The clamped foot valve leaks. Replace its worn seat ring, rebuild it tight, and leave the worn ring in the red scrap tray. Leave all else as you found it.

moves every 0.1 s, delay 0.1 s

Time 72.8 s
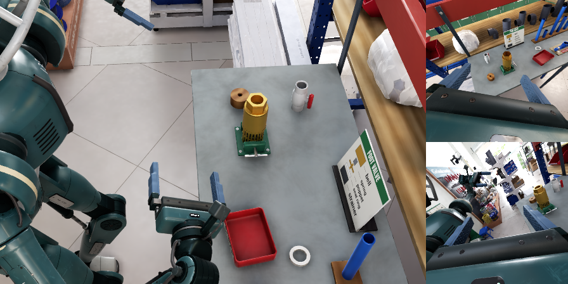C552 R488687380488507599592538508110e440735317 L473674487585549479460533414110e389681555

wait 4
Le496495499
hold
L503502500500503499465
L512511501499511497500
L521519502499518494500e529580496
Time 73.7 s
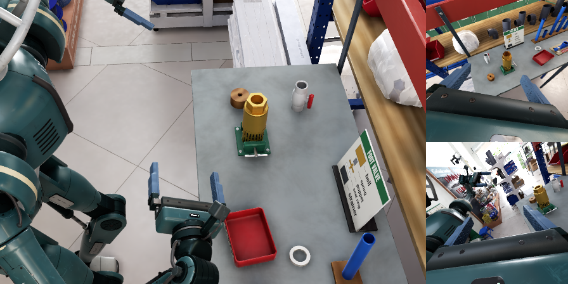C552 R488687380488507599592538508110e440735317 L474675487585549478459533415104e389681555

L529528501500524494500e526578488
L533531498503528495500e516549488
L535532494507529497500e519520492
L535530491510527499500e533509492
L532526488512524502500e548507487
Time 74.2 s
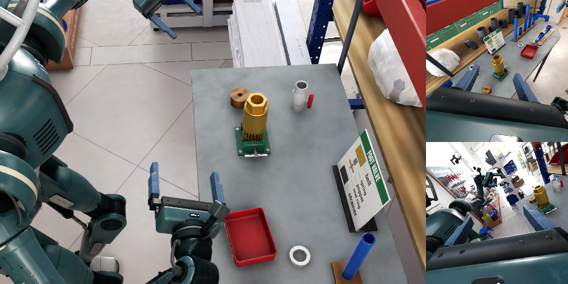C552 R488687380488507599592538508110e440735317 L489689487571544445429540441075e401711551

L529523485514521504500e554506482
L528521482518519506500e560500476
L529521479522518507500
L530519476524517508500
L529517475526515509500
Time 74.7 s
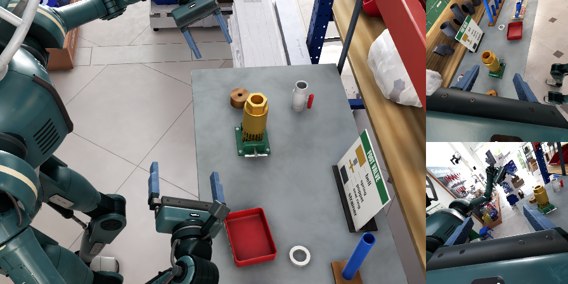C552 R488687380488507599592538508110e440735317 L506702479542567438411542485075e430712540

L527515475527514510500
L527514475527513510500e547465454
L527513476527513509500e539455454
L527513477527512509500e533451450
L525511481524511508500e526457445
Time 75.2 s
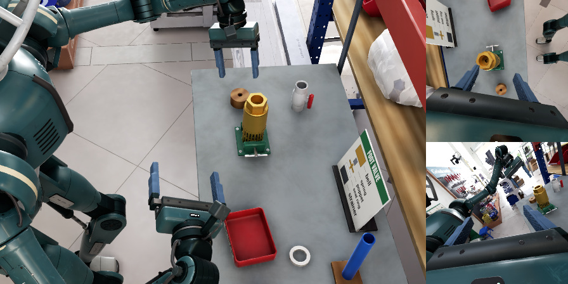C552 R488687380488507599592538508110e440734317 L521710465513595471406521527075e458694516

L522509484520509507500
L515505489513506504500
L506503495506503501500
L502501499
hold
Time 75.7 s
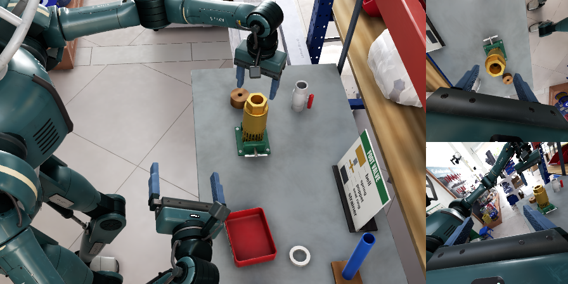C552 R488688379488507599592538508110e439734317 L529714458500600500410500544075e467680493

hold
hold
hold
L500502501500500500488
L501512501500499500500
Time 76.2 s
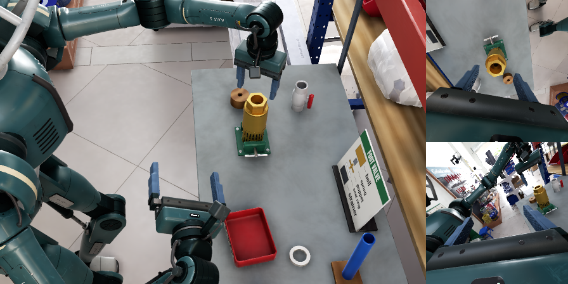C552 R488687380488507599592538508110e439734317 L530714458500600500410500544075e467680493

L502522502
L503526502
L503525502
L501521501
L500516500
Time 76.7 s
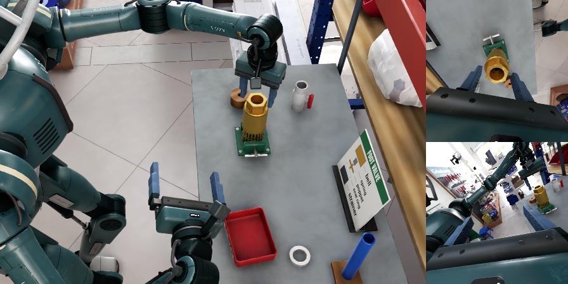C552 R488687380488507599592538508110e439734317 L531724459500600500410500543063e467686494

L500509500500499500500
L500505500
hold
hold
L500500500500500500472
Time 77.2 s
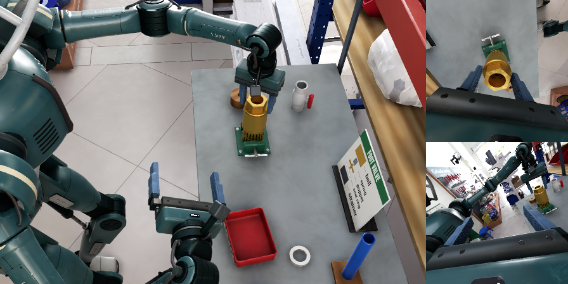C552 R488687380488507599592538508110e439734317 L531729459500600500409500542063e467688495

hold
hold
hold
hold
hold
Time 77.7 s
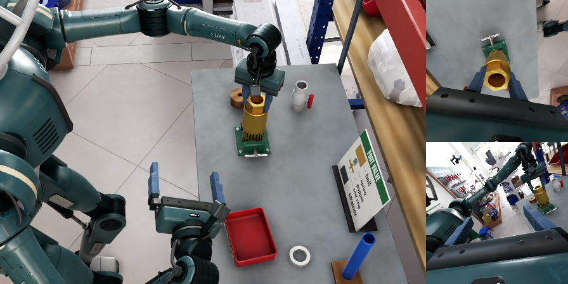C552 R488687380488507599592538508110e439734317 L531729459500600500409500542046e467688495

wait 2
L501500500500491500500
L501500500500479500500
L501500500500463500500
L501499500500451499500
L500499500500446499500
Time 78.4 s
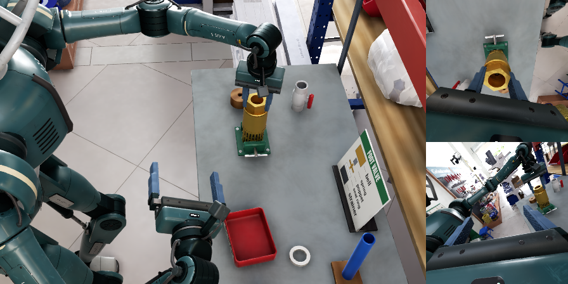C552 R488687380488507599592538508110e439734317 L531729459500600500401500515046e467689495

L500499500500445499500
L499499500500445499500
L499499500501445499500
L499499499501445499500
L498499499501446500500
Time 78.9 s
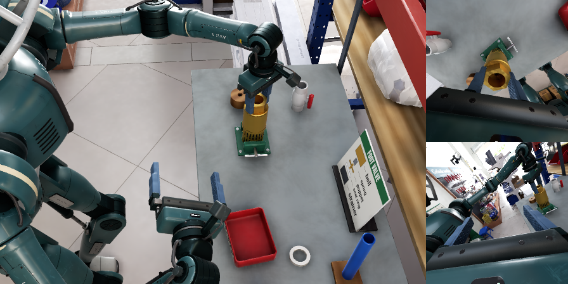C552 R489688380488507599592538508110e439734317 L531729459500600500434500425046e467689494

L498499499501446500500e500505498
L498499498501446500500
L498499498501446500500
L497499497501446500500
L498499497501446500500
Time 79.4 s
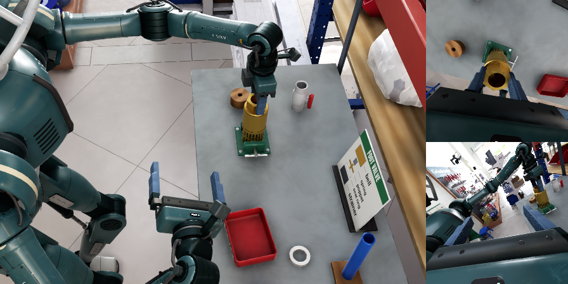C552 R489687380488507599592538508110e440734317 L532729460500600499528499404046e467691494

L498499497501446500500
L498499496501445500500
L498499496501446500500
L499499495501446500500
L499499495500446500500
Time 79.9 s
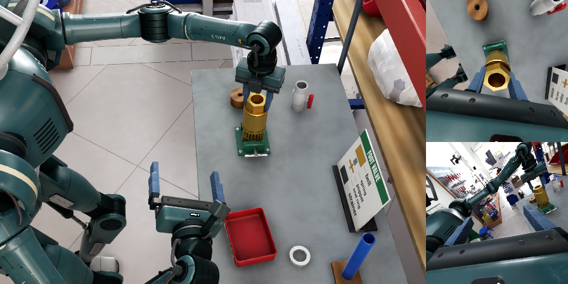C552 R488687380488507599592538508110e440734317 L531729460500600500596500473046e467693494

L500499495500446500500e500507494
L500499495500450500500
L501499495500469500500
L501499495500489500500
hold
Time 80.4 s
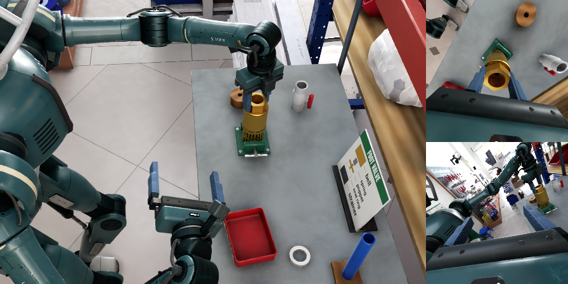C552 R488687380488507599592538508110e440735317 L531729460500600500583500556046e467695493

hold
L501500499500500500500
hold
hold
hold
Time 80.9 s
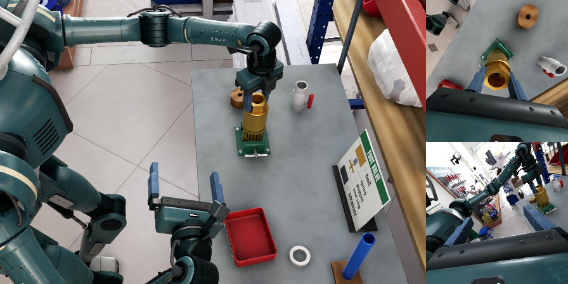C552 R488687380488507599592538508110e440735317 L530729460500600500581500558046e467695493

L500500500500500500500
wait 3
L501500500500500500515
hold
L500500500
hold
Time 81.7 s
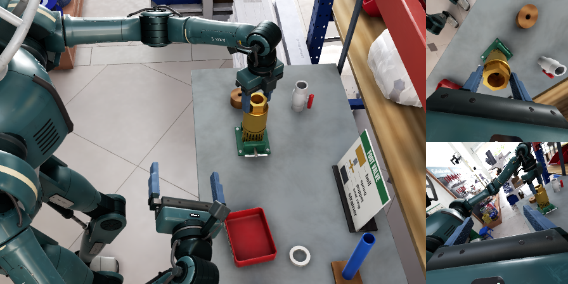C552 R488687380488507599592538508110e440735317 L531729460500600500581500558061e467695493

L499500500500501500500
L500500499500516500500
L501500497500537500500
L501499496500550500500
L501499497500554500500
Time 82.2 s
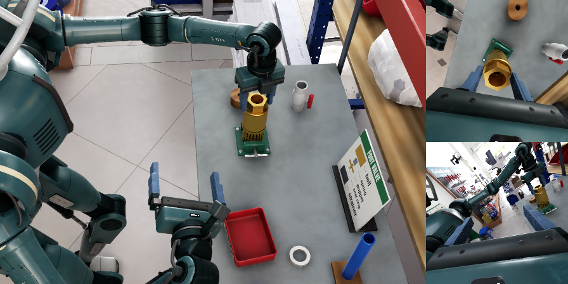C552 R488687380488507599592538508110e440735317 L531729459500600500596500527061e467695493

L500500499500555500500
L500500501500555501500
L500500501500555501500
L500500500499555500500
L500500500499555500500
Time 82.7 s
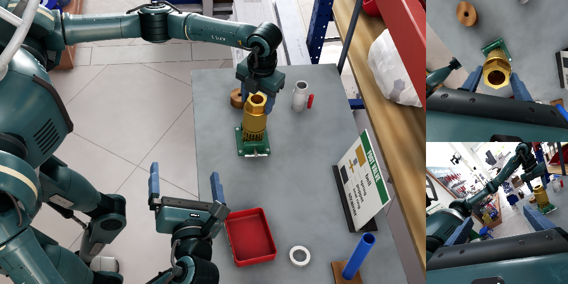C552 R488687380488507599592538508110e440735317 L531729459500600500574500433061e467692493

L500500500500554500500
L500500500500554500500
L500500500500555501500
L500500500500555501500
L500500500500555500500
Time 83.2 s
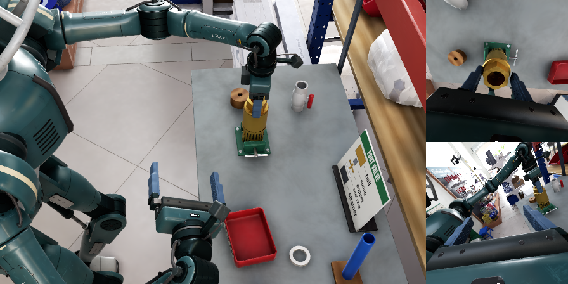C552 R488687380488507599592538508110e440735317 L531729459500600500483500401061e467690494

L500500500499555500500e500501501
L500500500500555500500
L500501500500554500500
L500500500500554501500
L500499500500555501500
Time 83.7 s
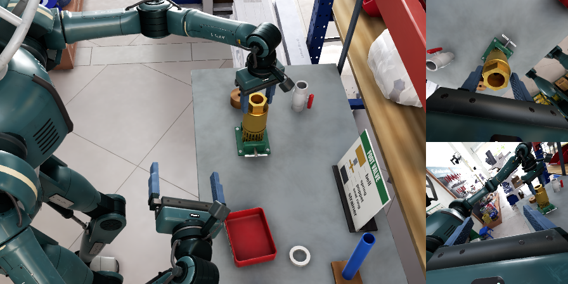C552 R488687380488507599592538508110e440734317 L531729459500600500408500462061e467689495

L500500500500555500500
L500500500499555500500
L500500500499555501500
L500500500500554501500
L500500500500554500500
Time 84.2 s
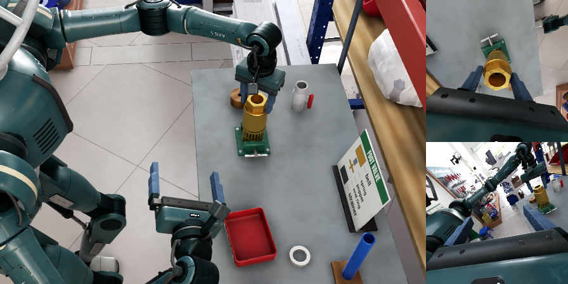C552 R488687380488507599592538508110e440734317 L531729459500600500418500558061e467688495

L500500500500555500500
L500500500500555500500
L500500500500541500500
L500500500500519500500
hold
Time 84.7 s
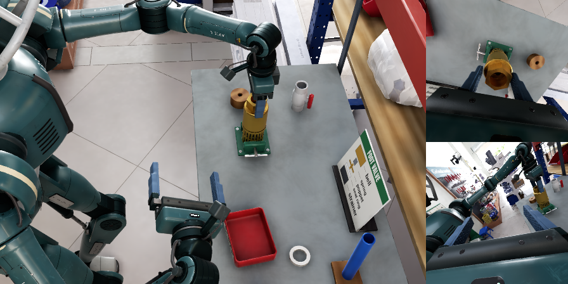C552 R488687380488507599592538508110e440734317 L531729459500600500491500600061e467687496

L500500500500500500474
hold
hold
hold
hold
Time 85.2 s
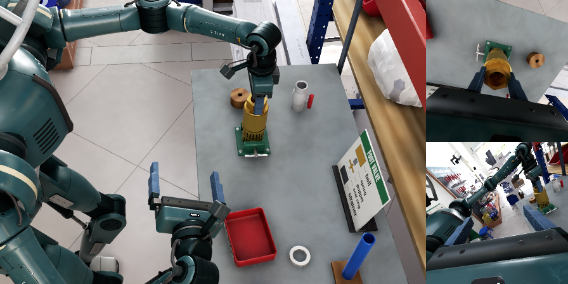C552 R488687380488507599592538508110e440734317 L531729460500600500491500600046e467687496

hold
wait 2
L500500498500478500500
Re500501500 L500500498500456500500e501504497
L500500498500446500500
L500500498500444500500
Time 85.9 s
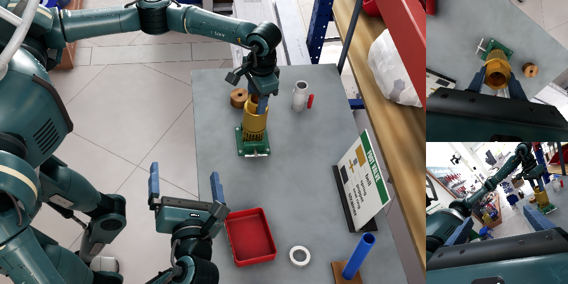C552 R488688380488507599592538508110e440734317 L531729460500600500453500588046e467687496

L500500498500444500500
L500500498500445500500
L500500498500445499500
L500500498501445499500
L500500498501445500500
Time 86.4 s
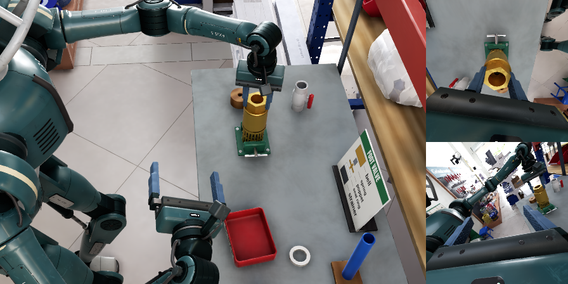C552 R488687380488507599592538508110e440735317 L531729460500600500400500508046e467688495

L500500498501444500500
L500499498501444499500
L500499498501445499500
L500499498501445499500e500506497
L500499498501445499500
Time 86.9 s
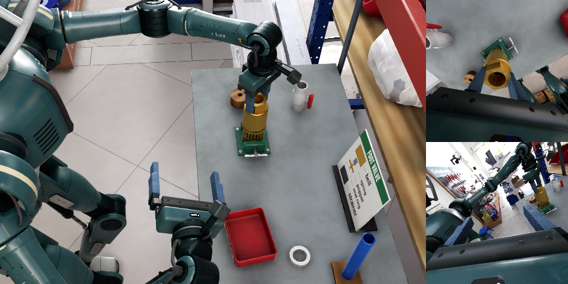C552 R488687380488507599592538508110e440735317 L531728460500600500440500420046e467689495

L500499498501445499500
L500499498501444499500
L500499498501444499500
L500499498501445499500
L500499498501445500500
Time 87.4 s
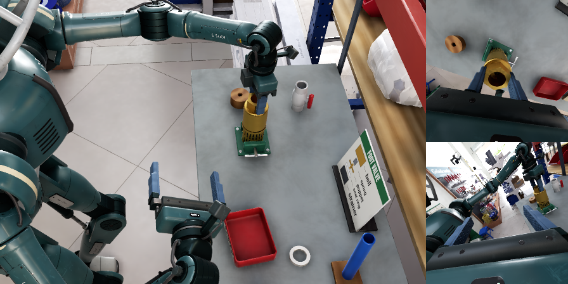C552 R488687380488507599592538508110e440734317 L531728460500600499536499407046e467691494

L500499498501445500500
L500499498501445500500
L500499498501444500500
L500499498501444500500
L500499498501445500500
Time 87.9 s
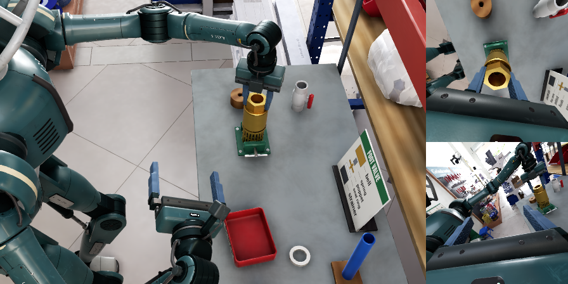C552 R488687380488507599592538508110e440734317 L531728460500600499598500480046e467693494

L500499498501445500500
L500499498501448500500
L500499497501467500500
L500499497501487501500
hold
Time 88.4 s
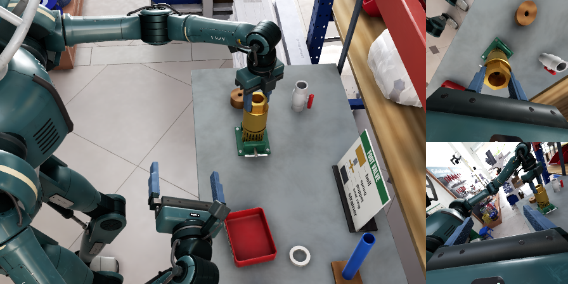C552 R488687380488507599592538508110e440734317 L531728460500600499583500556046e467694493

hold
L500500499500500500500
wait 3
L500500499500500500515
hold
hold
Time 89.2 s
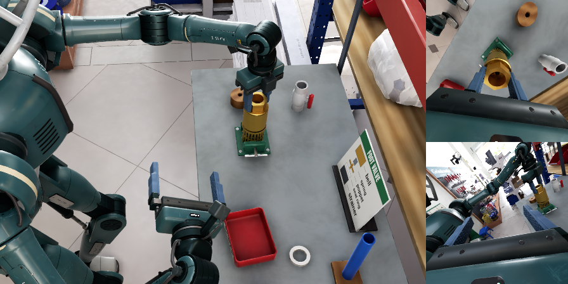C552 R488687380488507599592538508110e440734317 L531728460500600500583500556051e467694493

hold
L500500500500501500500
L500500499500518500500
L500500498500540500500
L500499499500552500500
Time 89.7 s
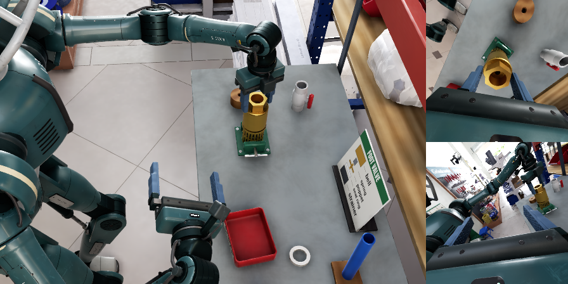C552 R488687380488507599592538508110e440734317 L531728459500600500592500540061e467694493

L500499500500554500500
L500500500500554500500
L500500500500555501500
L500500500500555501500
L500500500500555500500
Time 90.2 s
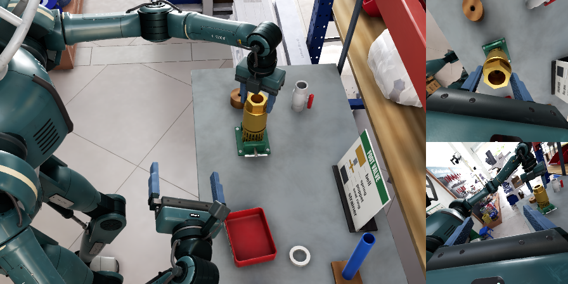C552 R488687380488507599592538508110e440734317 L531728459499600500583500445061e467691493

L500500501500555500500
L500500501500555500500
L500500500500555500500
L500500500500555500500
L500500499500555501500
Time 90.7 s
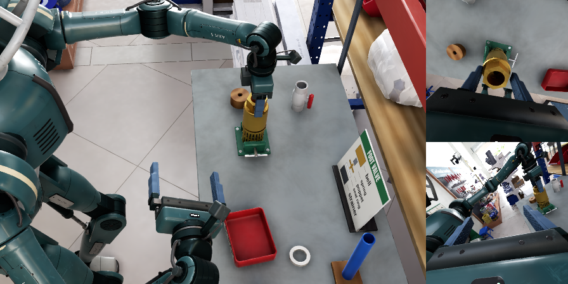C552 R488687380488507599592538508110e440734317 L531728459500600500498500400061e467689494

L500500499500555501500
L500500500499555500500
L500500500499554500500
L500500500500554500500e501500499
L500500500500555501500
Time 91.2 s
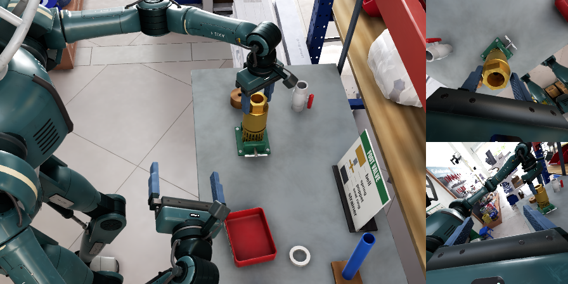C552 R488687380488507599592538508110e440734317 L531728459500600500415500448061e467688495

L500501500500555501500
L500500500500555500500
L500500500500554500500
L500500500500554501500
L500500500500555501500
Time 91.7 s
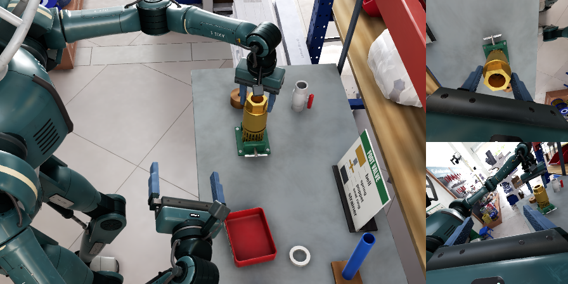C552 R488687380488507599592538508110e440735317 L531728459500600500410500544061e467687495

L500500500499555500500
L500499500499555500500
L500500500500553501500
L500500500500537501500
L500500500500516500500
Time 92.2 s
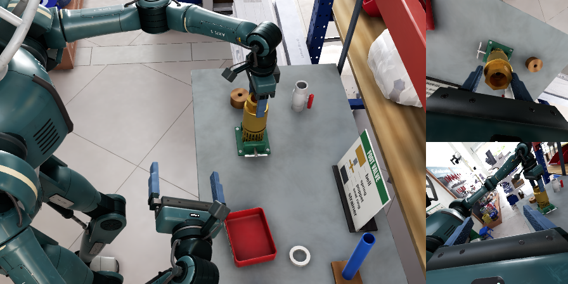C552 R488687380488507599592538508110e440735317 L531728459500600500486500599061e467686495

hold
L500500500500499500474
L500500500500499500500
hold
hold
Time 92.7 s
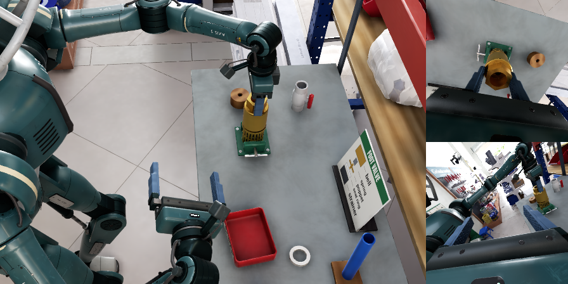C552 R488687380488507599592538508110e440735317 L531728459500600500492500600047e467686495

hold
hold
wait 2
L500500497500478500500
L500500497500456500500
L500500497500446500500
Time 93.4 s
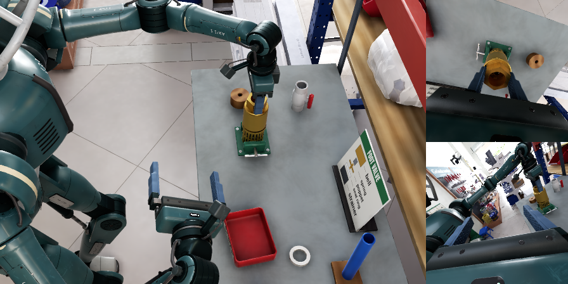C552 R488687380488507599592538508110e440735317 L531728460500600500481500598046e467686496

L500500498500445500500e501505498
L500500498501445499500
L500500498501444499500
L500500498501444500500
L500500498501445500500
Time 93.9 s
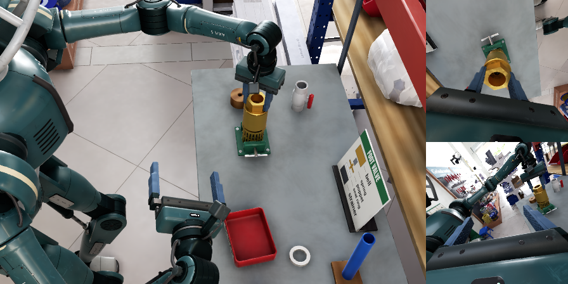C552 R488687380488507599592538508110e440735317 L531728459500600500407500537046e467687495

L500500498501445500500
L500500498501445500500
L500500498501444499500
L500500498501444499500
L500500498501445500500
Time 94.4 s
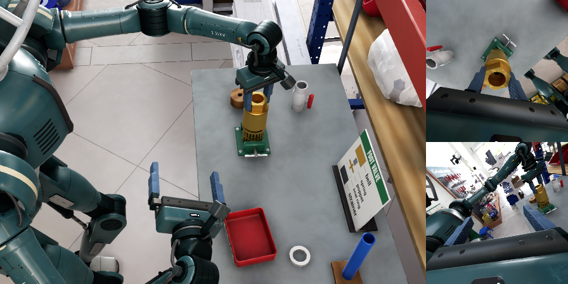C552 R488687380488507599592538508110e440735317 L531728459500600500419500441046e467688495

L500500498501445500500
L500500498501444500500
L499500498501445500500e501506496
L499500497501445500500
L499500497501445500500
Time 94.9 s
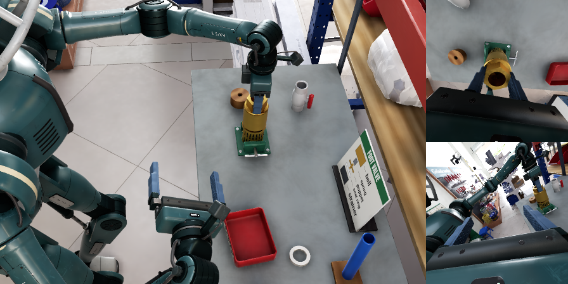C552 R488687380488507599592538508110e440734317 L531728460500600499506499400046e467690494

L499500497501445500500
L500500497501445500500
L500500497501444500500
L500500497501444500500
L500500497501445500500
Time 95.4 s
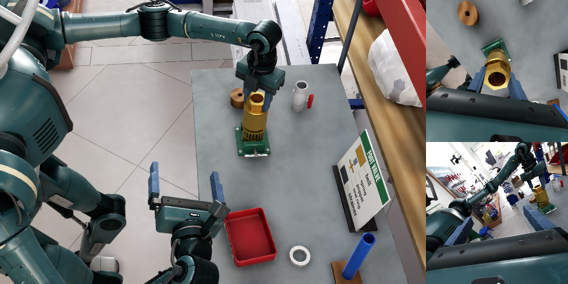C552 R488687380488507599592538508110e439734317 L531728460500600499588499452046e467691494

L500499497501445500500
L500499497501445500500
L500499497501448500500
L500499497501467500500
L500500497500487500500
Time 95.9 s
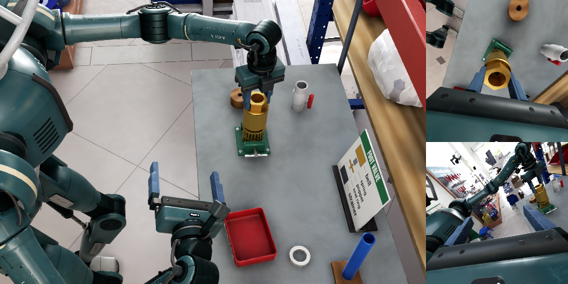C552 R488687380488507599592538508110e439734317 L531728460500600500588500547046e467693493

hold
hold
L500500500
hold
hold
hold
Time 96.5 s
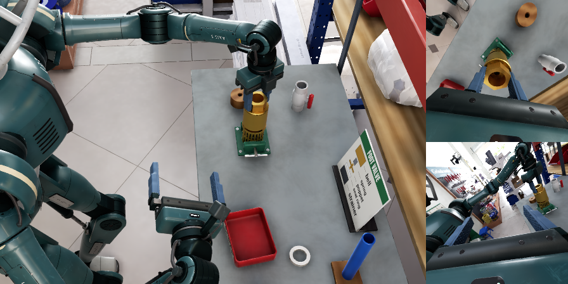C552 R488687380488507599592538508110e439734317 L531728460500600500583500556046e467693493

L500500499500500500515
hold
hold
hold
L500500500500501500500
L500500499500518500500
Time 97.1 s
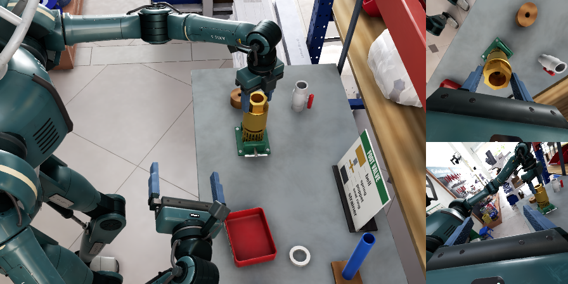C552 R488687380488507599592538508110e439734317 L531728460500600500583500556061e467693493

L500500498500540500500
L500499499500552500500
L500500500500554501500
L500500500500554501500
L500500500500555500500
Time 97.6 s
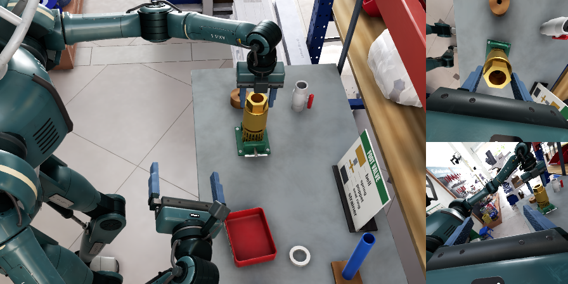C552 R488687380488507599592538508110e439734317 L531728459500600500600500492061e467691493

L500500500500555500500
L500500500500555500500
L500500500500555500500
L500500500500555500500
L500500500500554501500
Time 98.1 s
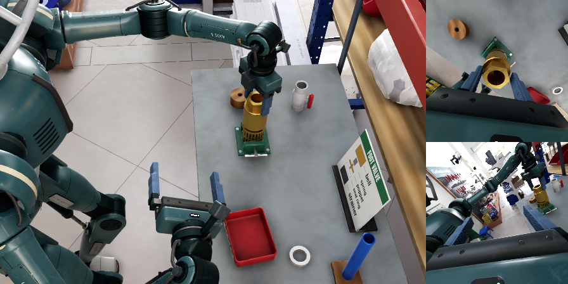C552 R488687380488507599592538508110e439734317 L531728459500600500546500411061e467689494

L500500500500554501500
L501500499499555500500
L500500500499555500500
L500500500500555501500
L500500500500555500500
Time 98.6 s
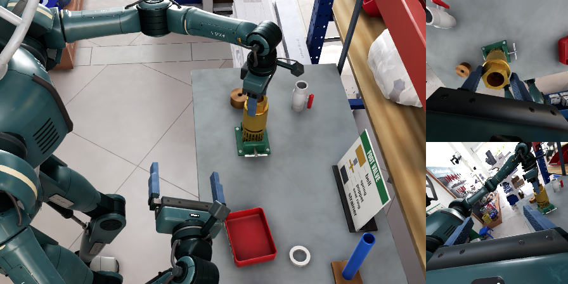C552 R488687380488507599592538508110e439734317 L531728459500600500450500413061e467688495

L500500500500555500500
L500500500500555500500e500501501
L500500500500555501500
L500500500500555501500
L500500500499554501500
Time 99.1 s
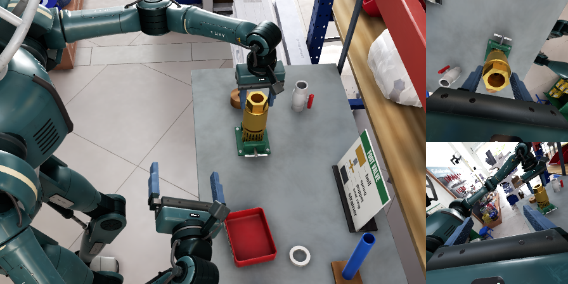C552 R488688380488507599592538508110e440735317 L531728459500600500400500496061e467687495

L500500500499554500500
L500500500500555500500
L500500500500555500500
L500500500500554501500
L500500501500553501500
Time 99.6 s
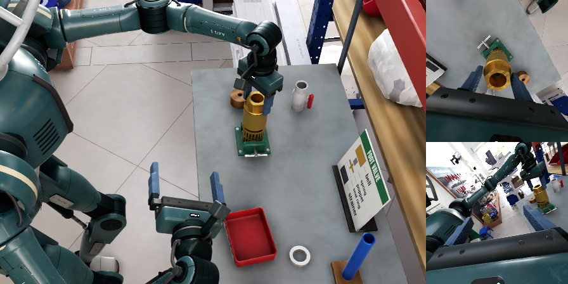C552 R488687380488507599592538508110e440735317 L531728459500600500443500582061e467686495

L500500500500537500500
hold
L500500500500503500500
L500500500500500500474
hold
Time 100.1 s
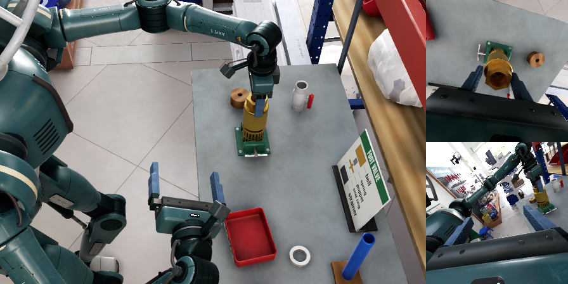C552 R488687380488507599592538508110e440735317 L531728459500600500493500600061e467685495

hold
hold
hold
hold
hold
